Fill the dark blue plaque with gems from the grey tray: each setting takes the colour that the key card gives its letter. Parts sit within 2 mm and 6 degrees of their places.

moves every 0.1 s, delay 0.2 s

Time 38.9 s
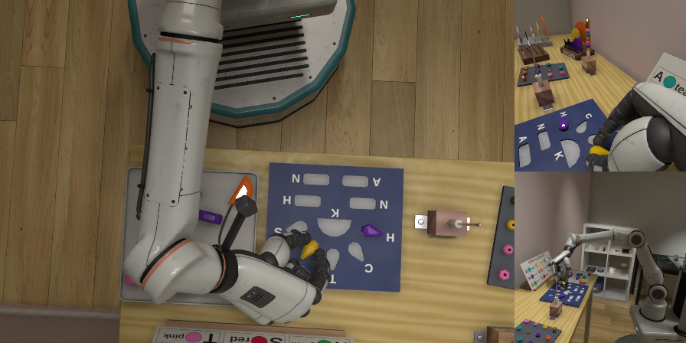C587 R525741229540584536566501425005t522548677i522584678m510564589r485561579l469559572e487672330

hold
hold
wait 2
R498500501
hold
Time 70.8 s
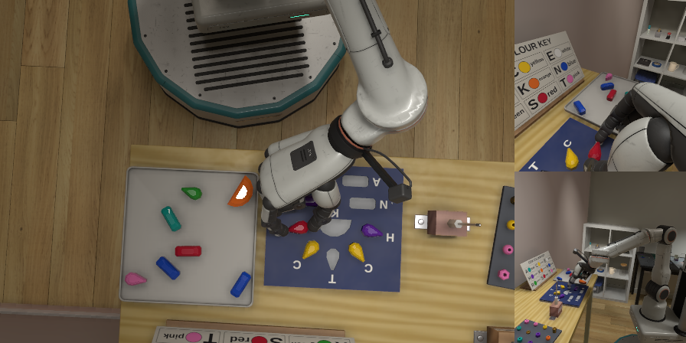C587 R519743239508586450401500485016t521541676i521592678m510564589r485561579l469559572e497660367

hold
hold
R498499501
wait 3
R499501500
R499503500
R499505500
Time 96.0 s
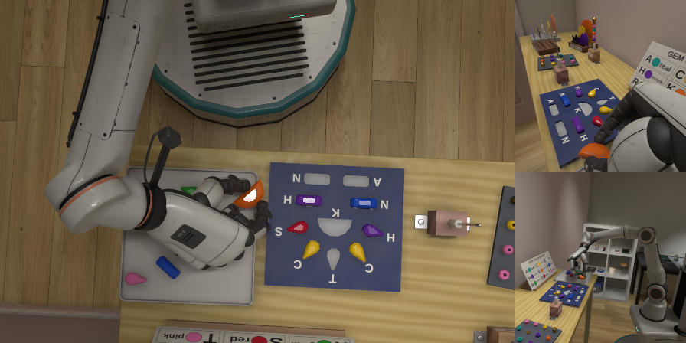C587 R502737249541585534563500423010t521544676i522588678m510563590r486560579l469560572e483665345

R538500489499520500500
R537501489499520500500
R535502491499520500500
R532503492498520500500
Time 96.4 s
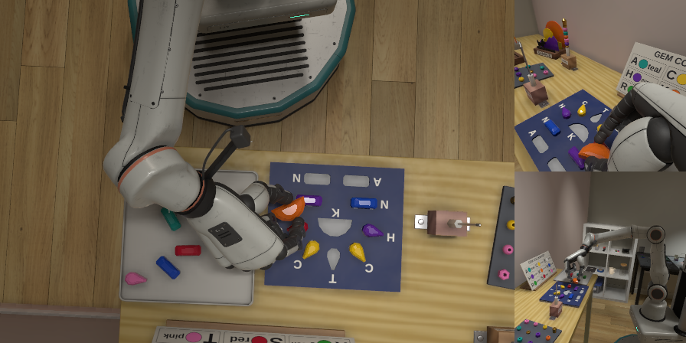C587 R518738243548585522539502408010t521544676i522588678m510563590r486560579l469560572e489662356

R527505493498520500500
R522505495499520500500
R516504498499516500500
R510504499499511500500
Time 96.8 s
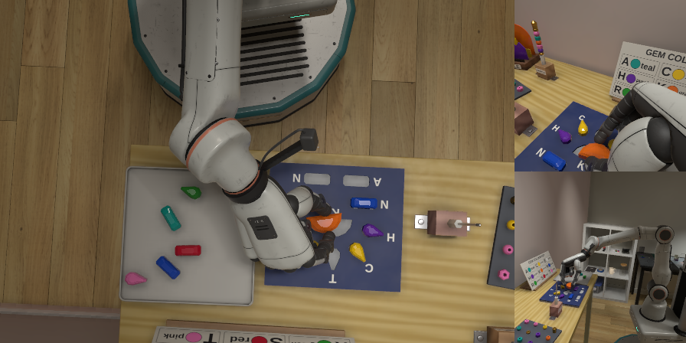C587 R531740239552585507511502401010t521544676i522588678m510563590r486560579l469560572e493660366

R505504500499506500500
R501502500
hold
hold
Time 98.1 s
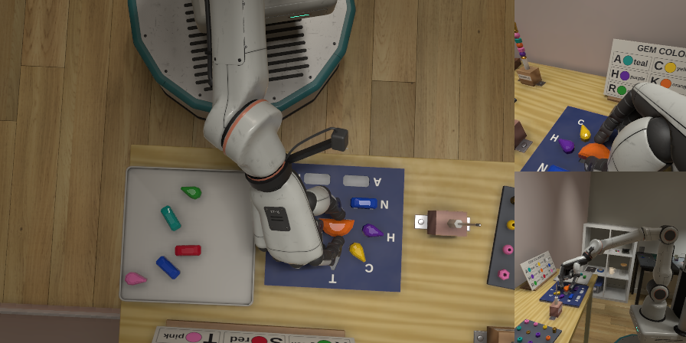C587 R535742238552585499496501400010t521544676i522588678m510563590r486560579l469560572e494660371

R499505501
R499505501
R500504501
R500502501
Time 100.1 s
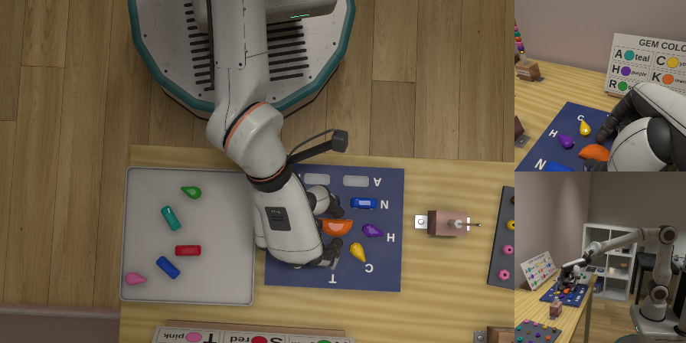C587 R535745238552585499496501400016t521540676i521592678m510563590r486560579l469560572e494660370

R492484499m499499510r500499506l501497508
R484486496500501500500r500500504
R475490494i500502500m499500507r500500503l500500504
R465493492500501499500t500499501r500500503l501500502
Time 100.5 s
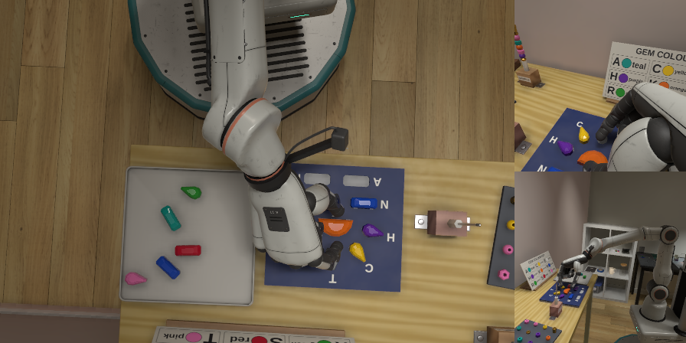C587 R534739237552585499496501400022t521536676i521597678m510562597r486557587l469557578e493660371

R457498490500502499500m500501503r500500503l501500502
R452499488500503499500r500500503
R449500488r500500503l500499502
R446500488500502500500m500500501
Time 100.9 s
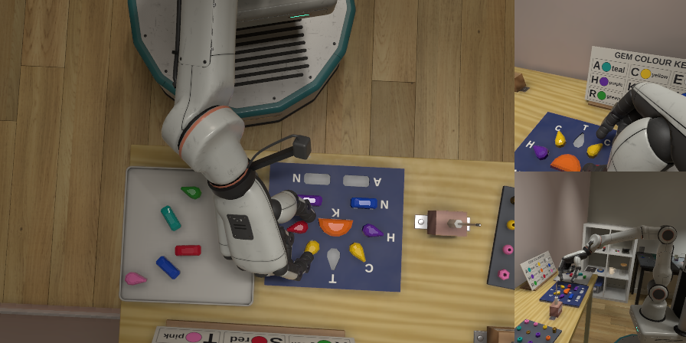C587 R520736234553585498494501400026t521533677i522600678m509562604r486557591l470556583e493660369

R447500488500503500500
R448500488499504500500l501500500
R448502488499503500500
R448503488500503499500
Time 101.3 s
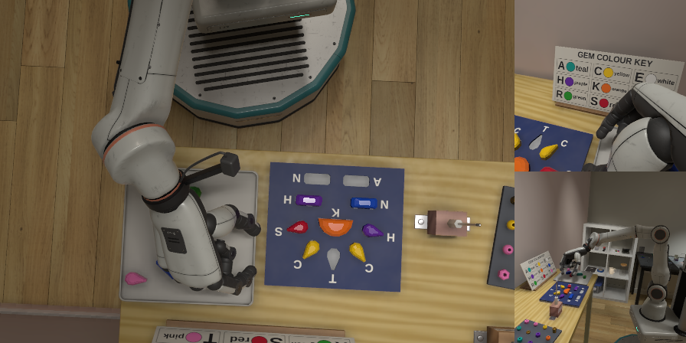C587 R497736228554584496491501400026t521533677i522600678m509562605r486557593l469555585e490661361

R448504487500503499500
R448505488499503500500
R451506489499503500500
R456506490
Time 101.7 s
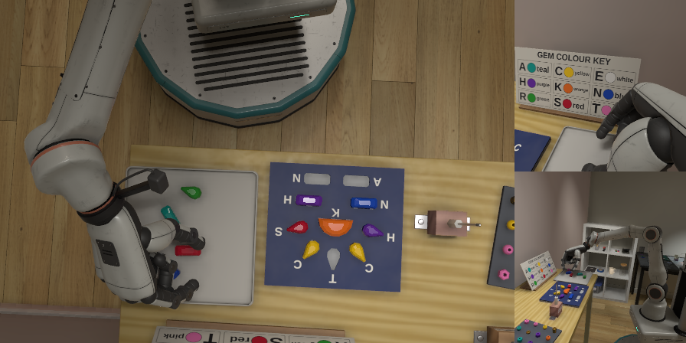C587 R474738223555583493486501401026t521533677i522600678m509562605r486557593l470555585e483663352

R463506491500502500500
R471505493
R482503496
R491501499499501500500
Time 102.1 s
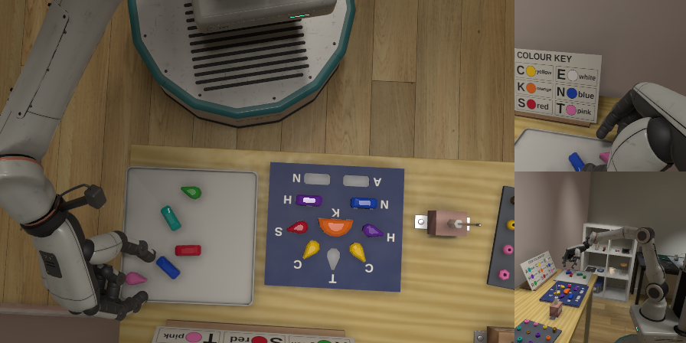C587 R455740218555583491484500401026t521533677i522600678m509562605r486557593l470555585e474668343

hold
hold
hold
hold
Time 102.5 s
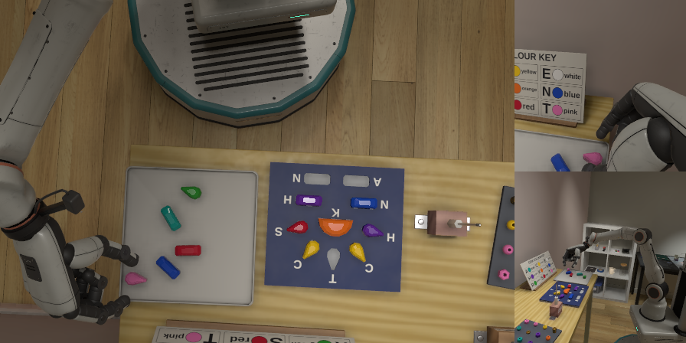C587 R449741216556583490483500402026t521533677i522600678m509562605r486557593l470555585e471669341

hold
hold
hold
R501498501
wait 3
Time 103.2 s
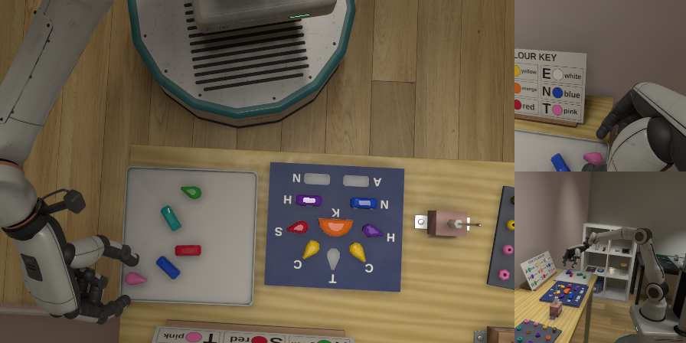C587 R449741216555583490482500402026t521533677i522600678m509562605r486557593l470555585e471669341

R500502501t501506500i500495500
R501505501t500506500i500490500
R501508500t500506500i500496500
R501508500t500505500i500495500
R500508501t500503499
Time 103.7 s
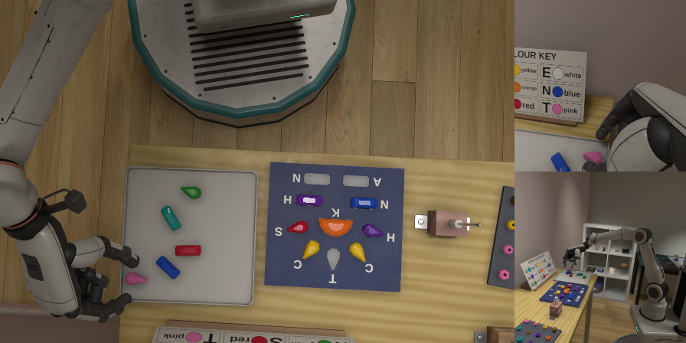C587 R449743217555583490482500402020t522538677i522596678m509562605r486557593l470555585e471669341

R500508501t500505499i500494499m500500497r500500497l500500497
R500506501t499500500i499500500m500500501r499500500l500500499
R501503501t500503499i500497499m500500499r499500500
Rt500499500i500501500m500500502r500500502l500500502
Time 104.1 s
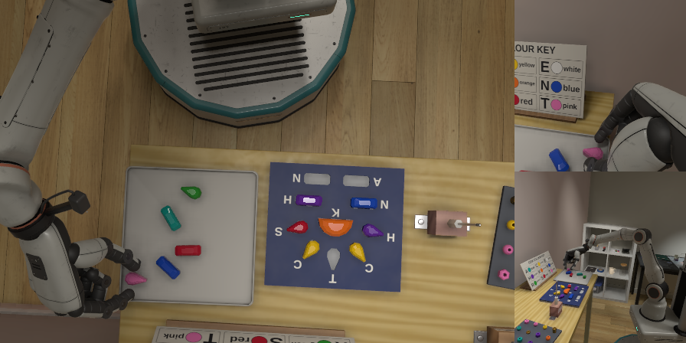C587 R449746216555583490482500402012t522543676i522591678m509562605r486557593l470555584e471670340

Rt500502500i500497500m500501500l501500500
Rt500499501i500500501m500500501l500500501
Rt500503501i500497501
Rt500504500i500496500
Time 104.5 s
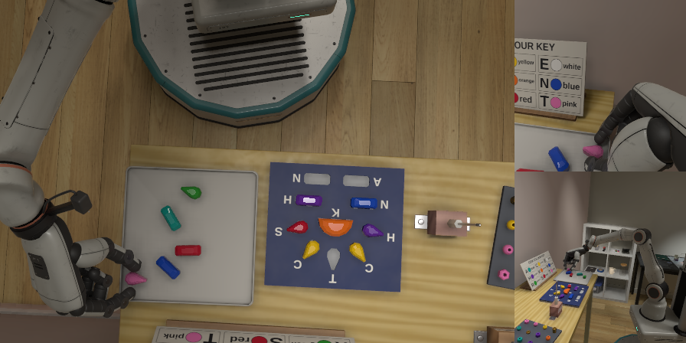C587 R450747216555583490482500402010t521544676i522589678m509562605r486557594l470555584e471670340

Rt500505500i500494500
Rt500505500i501494500
R500499501t500502499i500497499
Rt500506498i501494498m500500498r500500498l501500498
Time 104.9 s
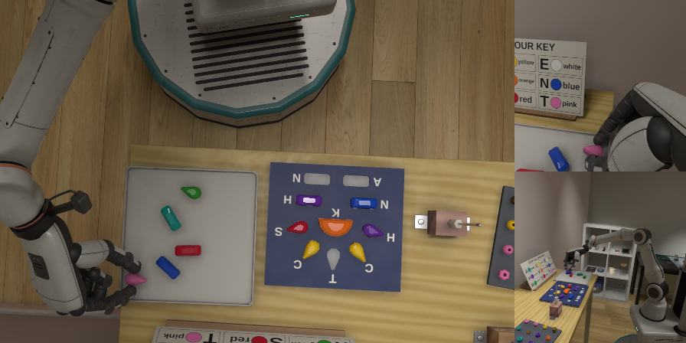C587 R450747216555583490482500402005t521547677i522586679m509562605r486557594l469555585e471670340

Rt501509497i501491497m500499495r500500496l501501496
Rt501510497r500500496
Rt501510497i502491497m500500495r500500496l501501496
Rm500500495r500500496l501501496
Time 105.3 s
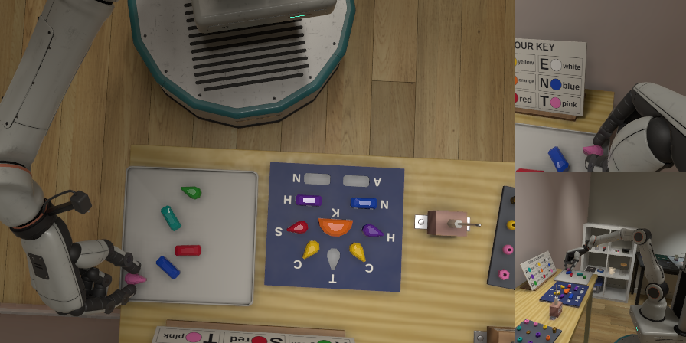C587 R449747216555583490482500402004t521547677i522584678m509561602r486557591l470556582e471670340

Rr500500496
Rm500500496r500501496l500501497
Rm500500496r500501496l500501497
R501496501
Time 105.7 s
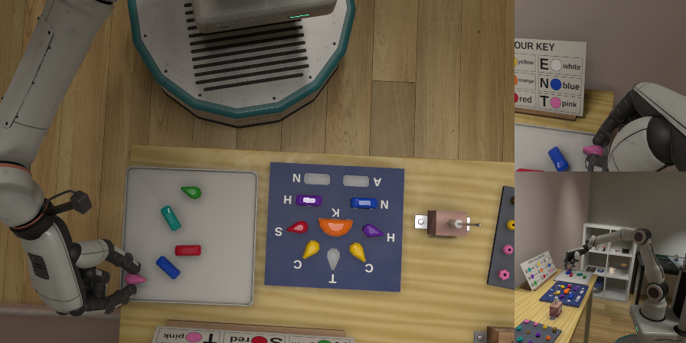C587 R449747216555583490482500402003t522548676i523584678m509561597r486557586l470557578e471670340

R501492501m500500496r499501496l500501497
R500487501
R500485501m500501497r499502498l500501498
R503484502500503501500
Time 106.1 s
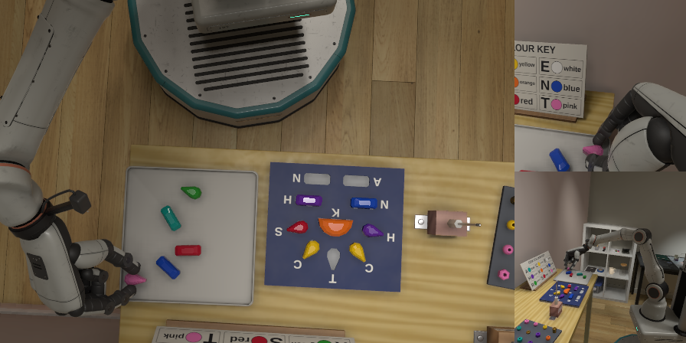C587 R450745216555583490482500402003t522548676i523584678m510562592r486558582l469559574e471670340

R507484503500507500500m500502498r500502499
R514486504500512501500
R519490505500515502500
R526494506501518502500
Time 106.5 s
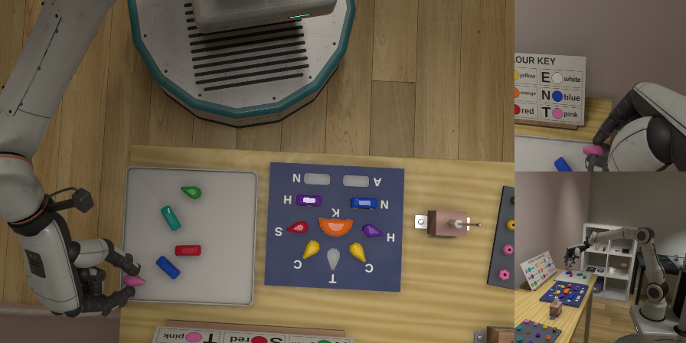C587 R451739217554583486475500403004t522548676i523584678m510563589r486560580l469559573e474668344

R530497507501518503500
R532498506501516503500
R530498506501514503500
R529499505501513502500
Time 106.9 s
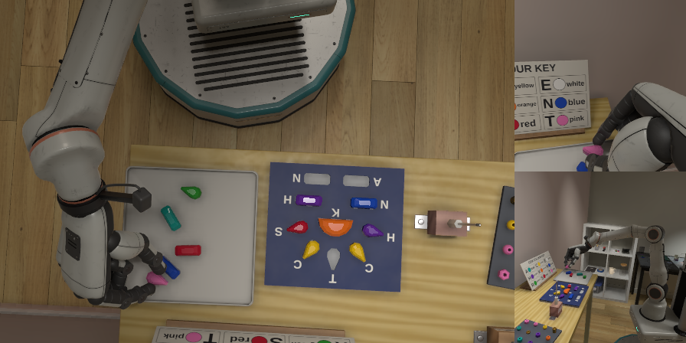C587 R462738218546585474451500413005t522548676i523584678m510564589r486560580l469559573e485662356

R528498504501511501500
R527499504501510501500
R527499504501510501500
R527499504501510501500
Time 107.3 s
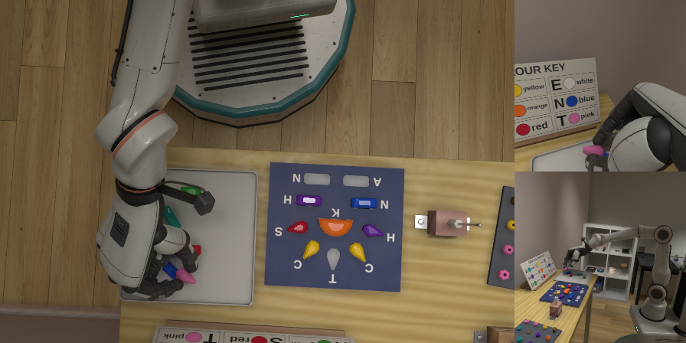C587 R474737220539586467435500424005t522548676i523584678m510564589r486560580l469559573e491660366

R529499505501511500500
R530499505501511500500t502510498l500500499
R532499504501511500500
R537500505501513500500
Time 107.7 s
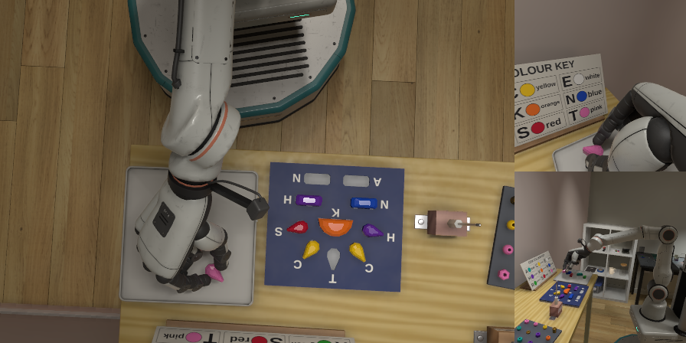C587 R486737222532587463424500435005t522548676i523584678m510564589r486560580l469559573e493660371

R544500506500516499500
R548500507499518499500
R548501507499519499500
R545502507498519498500
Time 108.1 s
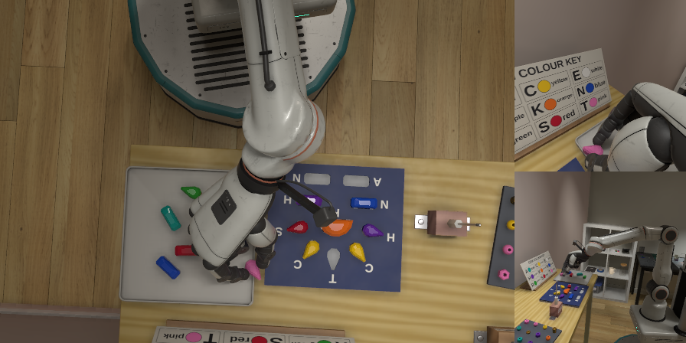C587 R503737224523587456412500453004t522548677i523584678m510564589r486561580l469559572e494660370

R544503506498519498500
R540505506498519498500
R535506505499519499500
R528507503499518499500
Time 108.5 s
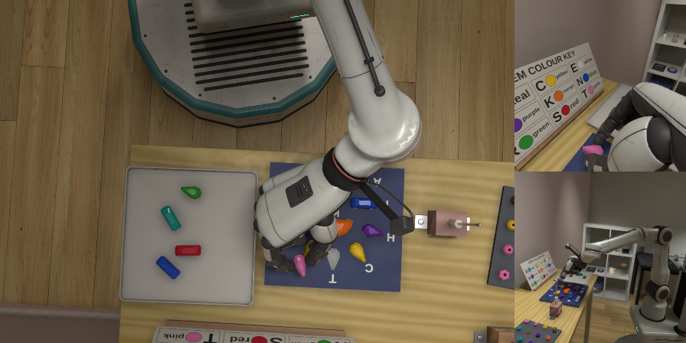C587 R521737226510585448402499481004t522548677i523584678m510564589r486561580l469559572e499661361

R523508502499517499500
R517509502500514499500
R510508502501510499500
R504506501501505499500
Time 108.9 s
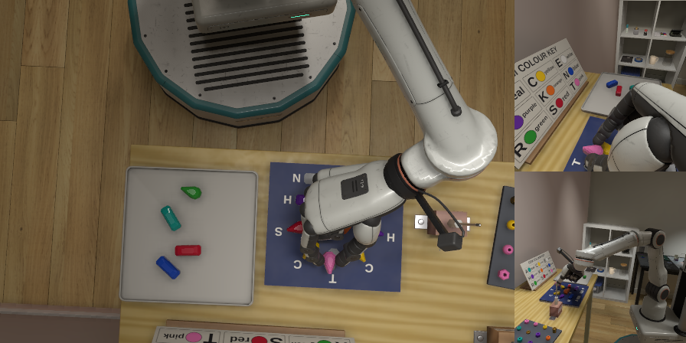C587 R533740227496583444400499507004t522548677i523584678m510564589r486561580l469559572e510665349

R500503501
R499501501
hold
hold
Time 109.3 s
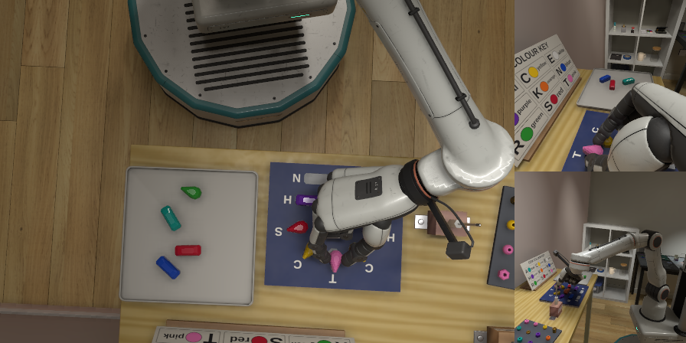C587 R535742227492583445401500514004t522548677i523584678m510564589r486561580l469559572e514668344

hold
hold
R498499501
R497499501
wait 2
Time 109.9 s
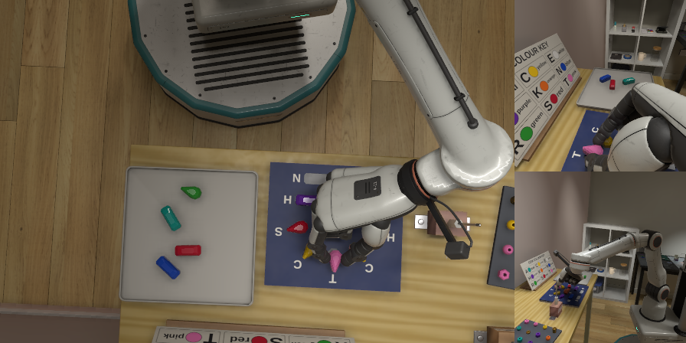C587 R534742227493584446401500514004t522548677i523584678m510564589r486561580l469559572e514668344

hold
R499501501500499499500
R500503502500498498500
R499504502500498498500
R499505501
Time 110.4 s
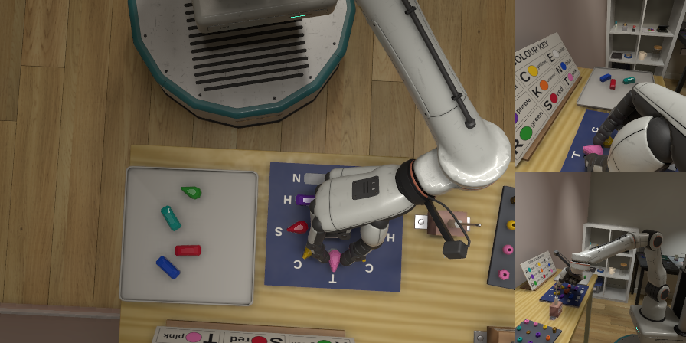C587 R534743227494584446401501513004t522548677i523584678m510564589r486561580l469559572e514667345

R499505500
R499505500
R499503501
R499502501
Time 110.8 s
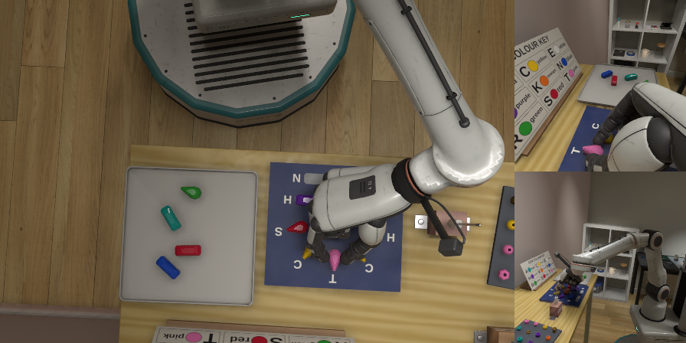C587 R535745227496584446401502511004t522548677i523584678m510564589r486561580l469559572e513667345

hold
R499500501
hold
hold
Rt501505499i500496499
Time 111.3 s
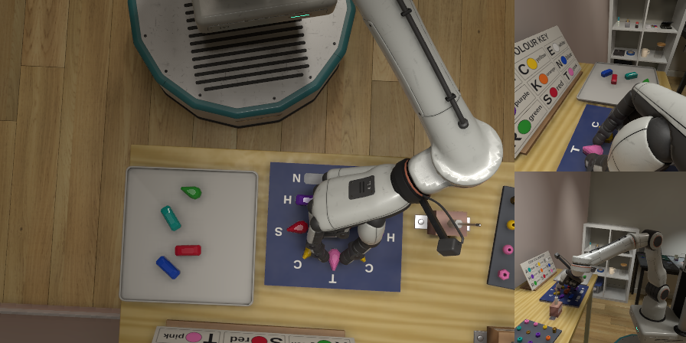C587 R535746228496584446401502511004t522548677i523584678m510564589r486561580l469559572e513667345

Rt499500500i500499500
Rt500499500i500501500
Rt500498500i500502500
Rt500498500i500502500
Rt500497500i500503500
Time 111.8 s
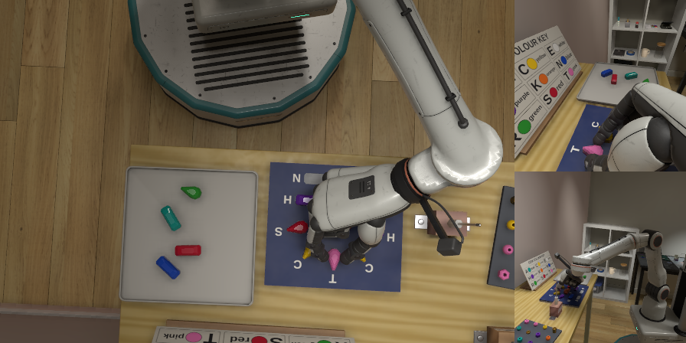C587 R535746228496584446401502511006t522547677i523585678m510564589r486561580l469559572e513667345

Ri500502500
Rt500497500
hold
hold
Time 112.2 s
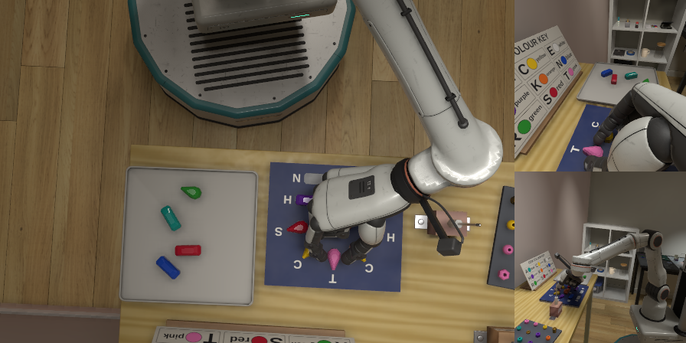C587 R535746228496584446401502511010t522544677i523588678m510564589r486561580l469559572e513667345

R499498501i499501500
R499495501
R499490501i499502500
R499486501t500501500i500501500
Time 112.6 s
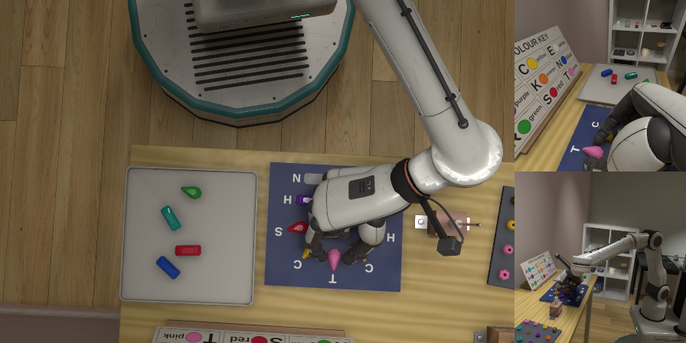C587 R535746228496584446401502511011t522543677i523588678m510564589r486561580l469559572e513667345

R496484500t500495500i500505500m500500503r500498503l500499502
R491484500500502500500t499490500i499511500m499498510r500499505l501497508
R481486499500505500500t499486500i499514500m499499507r500499505l501498505
R470490498500507500500m500496507r500498509l502497505
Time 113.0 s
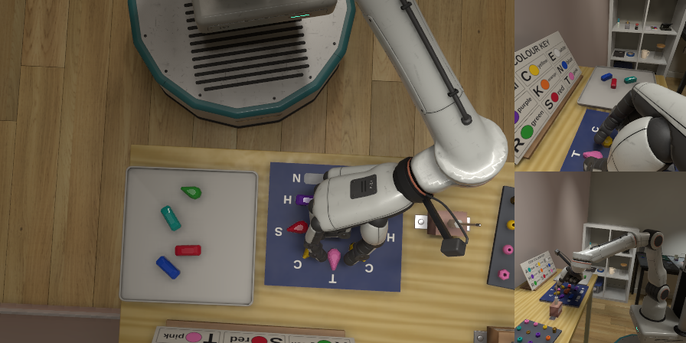C587 R534741228496584446401502511013t522542677i522590678m510564589r486560580l468559572e513667346

R461493497500510500500m500498506l501498504
R453496497500513500500m500500508r500499507l501498504
R449499496501515501500
R447502496501517501500m500501502l501500502
